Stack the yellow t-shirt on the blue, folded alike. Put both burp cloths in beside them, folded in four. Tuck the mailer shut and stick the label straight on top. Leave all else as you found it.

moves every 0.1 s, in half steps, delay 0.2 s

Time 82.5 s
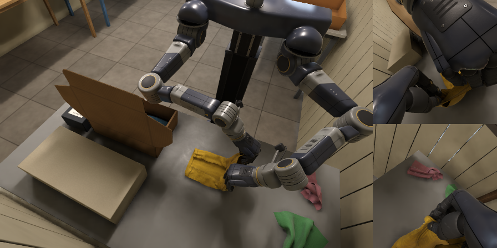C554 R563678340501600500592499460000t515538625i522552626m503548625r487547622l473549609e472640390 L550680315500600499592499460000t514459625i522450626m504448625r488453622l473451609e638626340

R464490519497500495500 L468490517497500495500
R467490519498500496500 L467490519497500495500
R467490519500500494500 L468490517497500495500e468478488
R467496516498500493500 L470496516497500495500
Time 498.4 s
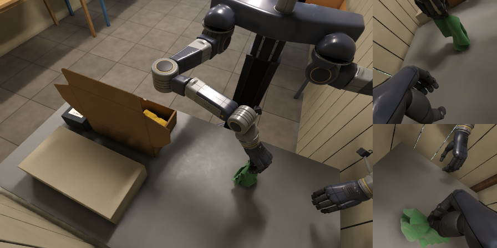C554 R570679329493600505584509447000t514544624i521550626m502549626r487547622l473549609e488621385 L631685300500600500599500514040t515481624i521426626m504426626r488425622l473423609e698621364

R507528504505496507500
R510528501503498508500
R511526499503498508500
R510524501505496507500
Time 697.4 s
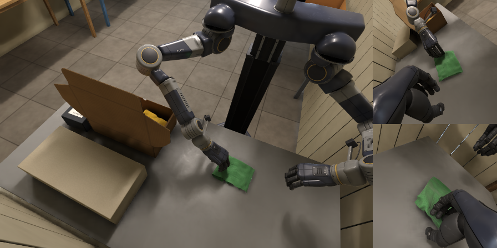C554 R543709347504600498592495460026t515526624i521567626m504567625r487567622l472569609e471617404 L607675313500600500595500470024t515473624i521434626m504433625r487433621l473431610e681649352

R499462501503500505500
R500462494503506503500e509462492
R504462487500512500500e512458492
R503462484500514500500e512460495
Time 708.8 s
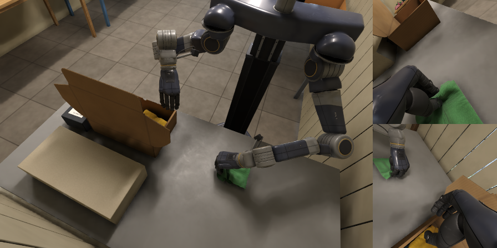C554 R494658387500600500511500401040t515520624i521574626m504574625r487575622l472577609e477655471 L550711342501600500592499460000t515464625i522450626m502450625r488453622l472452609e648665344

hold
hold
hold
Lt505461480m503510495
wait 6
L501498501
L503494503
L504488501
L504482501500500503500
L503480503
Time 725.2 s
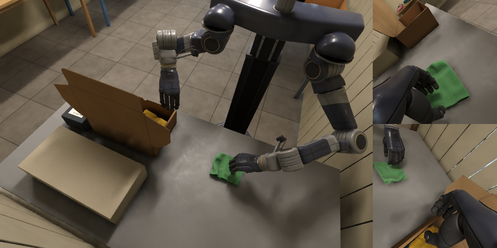C554 R495657387500600500511500401040t515520624i521574626m504574625r487575622l472577609e477655471 L566705336500600500592500460036t515479624i521428625m504428625r488427621l473425610e661664348

L503516500
L501516501
L501516501
L501514501e500500500
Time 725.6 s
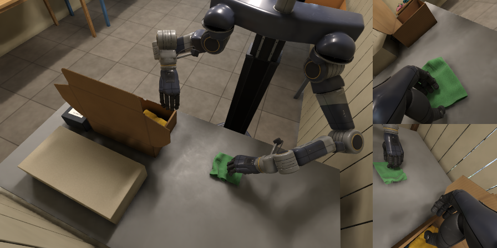C554 R495657387500600500511500401040t515520624i521574626m504574625r487575622l472577609e477655471 L566709336500600501592500460036t515479624i521428625m504428625r488427621l473425610e660666349

L501508501
hold
hold
L501500501
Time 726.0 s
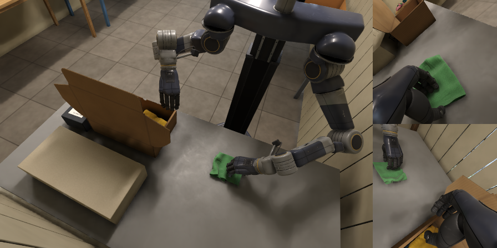C554 R495658387500600500511500401040t515520624i521574626m504574625r487575622l472577609e477655471 L566711336500600500592500460036t515479624i521428625m504428625r488427621l473425610e661666349

L501504501
L501506501
hold
hold
L501500501
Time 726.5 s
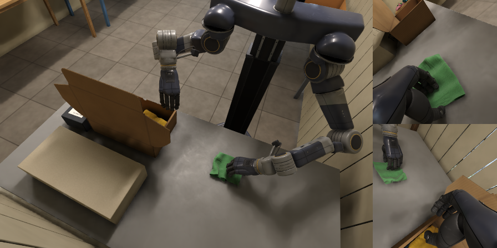C554 R494658387500600500511500401040t515520624i521574626m504574625r487575622l472577609e477655471 L566712336500600500592500460036t515479624i521428625m504428625r488427621l473425610e660666349

hold
L500502500
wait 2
Lt500496500i500503500m500504500r500504500l500503500
L501502501t500495500i500504500m500505500r500505500l500504500
Li500504500m500505500r500505500
Lt500496500i500504500m500505500r500505500l500504500
Lt500497500i500504500m500505500r500505500l500505500
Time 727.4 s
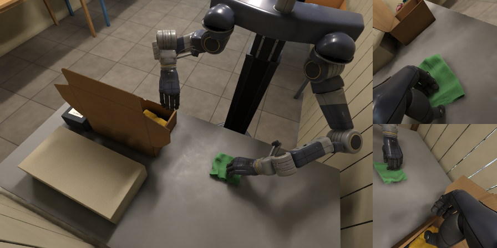C554 R494658387500600500511500401040t515520624i521574626m504574625r487575622l472577609e477655471 L566712336500600501592501460029t515475624i521431625m504432625r488431621l473428610e660666350

Lt500497500i500504500m500505500r500505500l500505500
Lt500496500i500504500m500505500r500505500l500506500
L503504500t500496500i500504500m500505500r500505500l500506500
Lt500496500i500504500m500505500r500505500l500506500
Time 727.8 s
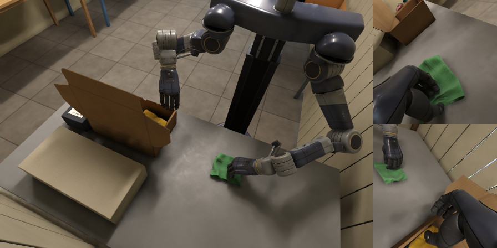C554 R494658387500600500511500401040t515520624i521574626m504574625r487575622l472577609e477655471 L566712336500600501592501460020t515472624i521436625m504438625r488437621l473434610e660666350

Lt500496500i500504500m500505500r500505500l500506500
L501502501t500495500i500504500m500505500r500505500l500506500
Lt500495500i500504500m500505500r500505500l500506499
Lt500494500i500504500m500505500r500505500l500506499
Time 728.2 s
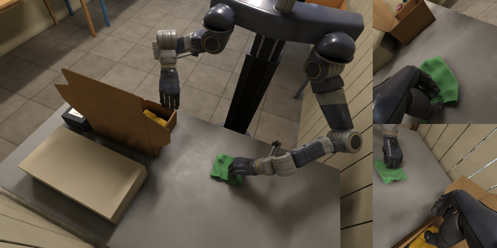C554 R495657387500600500511500401040t515520624i521574626m504574625r487575622l472577609e477655471 L566712336500600500592500460011t515468625i521441625m504444625r488444622l472442610e660666349

Lt500494499i500504500m500505500r500505500l500506500
Lt500493499i500504500m500505500r500505500
Lt499493499i500504500m500505500
Li500505500
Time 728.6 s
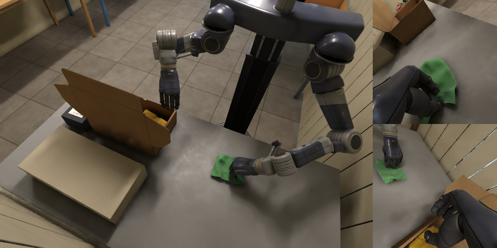C554 R495658387500600500511500401040t515520624i521574626m504574625r487575622l472577609e477655471 L566712336500600500592500460000t516463625i521446625m504450625r487451622l472450610e660666349

Lt500498499i500506499m500500499
Lt500495499m500502499
Lt501481494i499508497m501506498
Lt503468486i498514493m501509496
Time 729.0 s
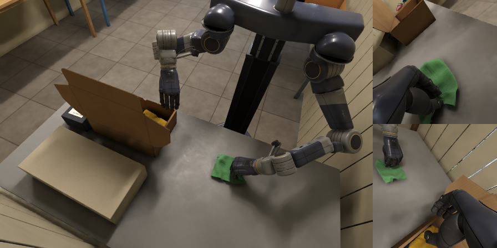C554 R494658387500600500511500401040t515520624i521574626m504574625r487575622l472577609e477655471 L566712336500600500592500460000t515464625i521449626m503451625r487453622l472451609e660666349

Lt505459479i498520490m502512494
hold
hold
L503504503
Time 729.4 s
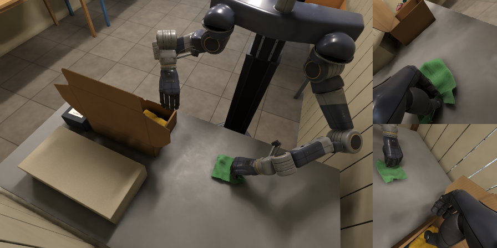C554 R495657387500600500511500401040t515520624i521574626m504574625r487575622l472577609e477655471 L566712336500600500592500460000t515462625i519448626m502453625r487453622l472451609e660666349

hold
L503504503t504461479
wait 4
L503506503
hold
hold
L503504503
hold
hold
hold
L501492501
L501486501
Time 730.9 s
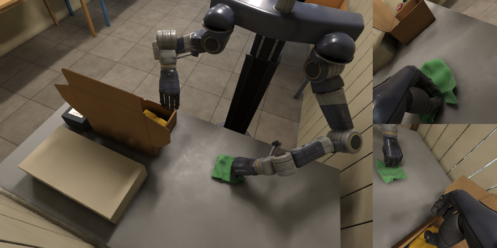C554 R494658387500600500511500401040t515520624i521574626m504574625r487575622l472577609e477655471 L566712336500600500592501460000t516462625i521448626m502453625r487453622l472451609e660666350

L500482503i498522489
L502478504
L503476503499500499500
L501478501
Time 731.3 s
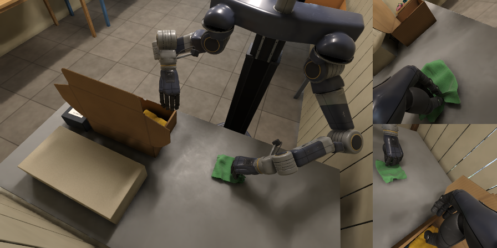C554 R494658387500600500511500401040t515520624i521574626m504574625r487575622l472577609e477655471 L566709336500600500592500460000t516461625i521447626m502454625r487453622l472451609e660665349

L499478501
L500480503
L501488501
L501494501
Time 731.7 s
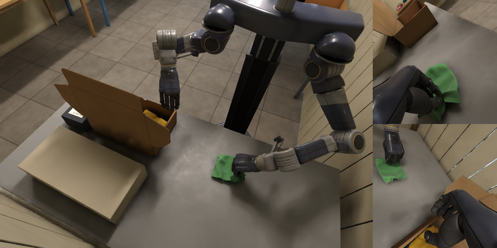C554 R494657387500600500511500401040t515520624i521574626m504574625r487575622l472577609e477655471 L566704336500600500592500460000t516461625i521447626m502454625r487453622l472451609e660663347

L501498501
hold
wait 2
R501500501497498500500 L496488504498500496500
R501500501494496500500 L490474505498500493500
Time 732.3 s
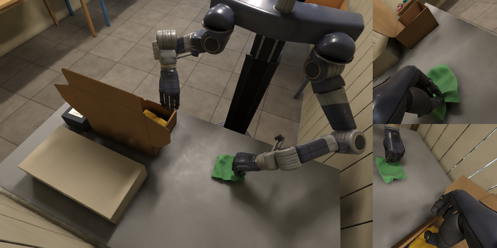C554 R494657387500600500511500401040t515520624i521574626m504574625r487575622l472577609e477655471 L566703336500600500592500460000t516461625i521447626m502454625r487453622l472451609e660663347

R501500501494494500500 L489470506497500492500
R503500500494494500500 L489470506495500493500
R503500500494494500500 L489470506495500493500e482472473
R503500500494494500500 L488472508497500492500e479470473
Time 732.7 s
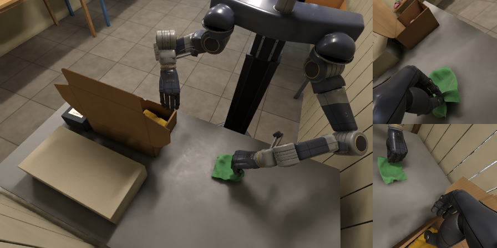C554 R494658387500600496514496401040t515520624i521574626m504574625r487575622l472577609e479657472 L564698337506600498591494460000t516461625i521447626m502454625r487453622l472451609e656659342

R503500500494494500500 L488472508497500492500e476472476
R501500501494494497500 L489470506497500495500
R501500501494494497500 L488468508498500496500
R501500501493494499500 L486464509
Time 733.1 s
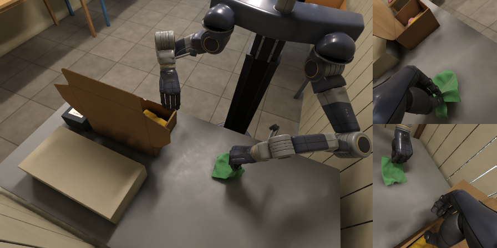C554 R495658386501600492519492402040t515520624i521574626m504574625r487575622l472577609e482660473 L561691338511599495591488460000t516461625i521447626m502454625r487453622l472451609e652653336

R503502500493494499500 L485464508499500499500
R503502500496494499500 L485464508499500499500
R503500500496494499500 L485464508500500497500
R500500500493494499500 L486464509
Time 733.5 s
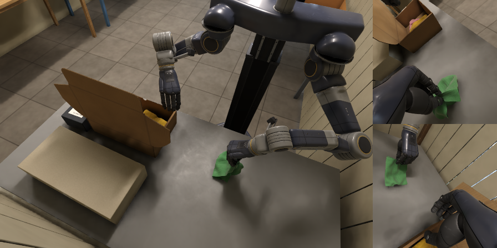C554 R495658386503599487524487404040t515520624i521574626m504574625r487575622l472577609e484663473 L557683340513599494591485460000t516461625i521447626m502454625r487453622l472451609e647648333

R500500500493494499500 L486464509499500499500
R503500500494494497500 L485462508e478470486
R503500500494494497500 L485464508499500499500
R503502500493494499500 L486462509
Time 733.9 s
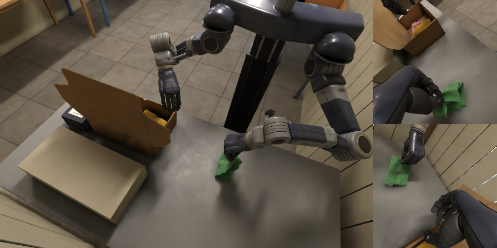C554 R495659385505598483528483406040t515520624i521574626m504574625r487575622l472577609e487666473 L554676341515599493590484460000t516461625i521447626m502454625r487453622l472451609e642643330

R501502501493494499500 L489458506
R501500501491494498500 L492454506501500501500
R503500500491492498500 L492452506
R503502500493492496500e516520488 L492452506501500501500
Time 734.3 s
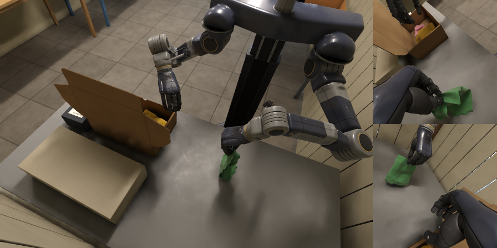C554 R495659385507597478532477408040t515520624i521574626m504574625r487575622l472577609e490669473 L551667343515599493590483461000t516461625i521447626m502454625r487453622l472451609e637637328

R503502500493494496500 L493452505
R501502499491494498500e519524482 L493452505500500503500
R501502499491494498500 L493452505500500503500
R503502500491494498500 L493454507e486468495
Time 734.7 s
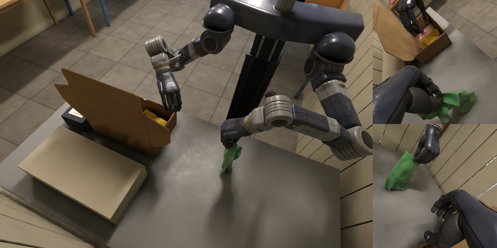C554 R495660384511595472536469412040t515520624i521574626m504574625r487575622l472577609e494674470 L548655344514599494591485460000t516461625i521447626m502454625r487453622l472451609e633632326

R501500501496496499500 L496472504501500501500
hold
hold
hold
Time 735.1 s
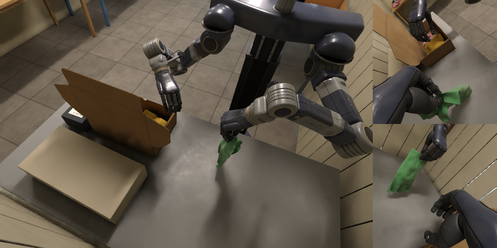C554 R495660384513594469539466414040t515520624i521574626m504574625r487575622l472577609e496676469 L547649345513599495591486460000t516461625i521447626m502454625r487453622l472451609e631627326

hold
hold
hold
hold
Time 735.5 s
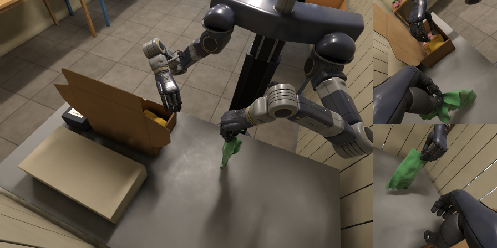C554 R495660384513594469539466414040t515520624i521574626m504574625r487575622l472577609e496676469 L547649344513599495591486460000t516461625i521447626m502454625r487453622l472451609e632628326

hold
hold
hold
hold
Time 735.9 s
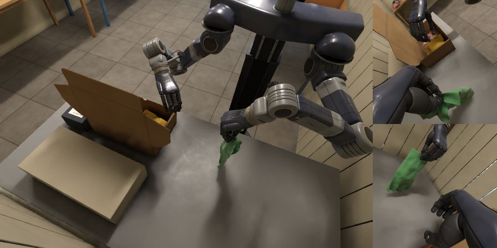C554 R495660384513594469539466414040t515520624i521574626m504574625r487575622l472577609e496676469 L547649344513599495591486460000t516461625i521447626m502454625r487453622l472451609e632628326

hold
hold
hold
hold
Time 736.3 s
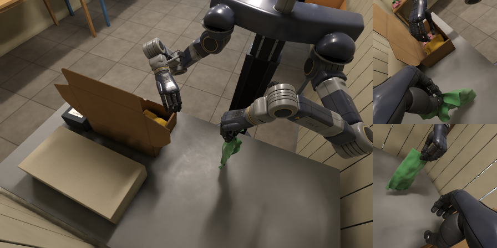C554 R495660384513594469539466414040t515520624i521574626m504574625r487575622l472577609e496676469 L547649344513599495591486460000t516461625i521447626m502454625r487453622l472451609e632628326

hold
hold
hold
hold
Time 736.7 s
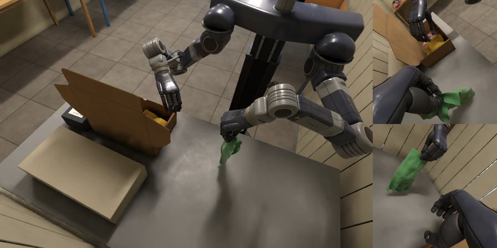C554 R495660384513594469539466414040t515520624i521574626m504574625r487575622l472577609e496676469 L547649344513599495591486460000t516461625i521447626m502454625r487453622l472451609e632628326

hold
hold
hold
hold
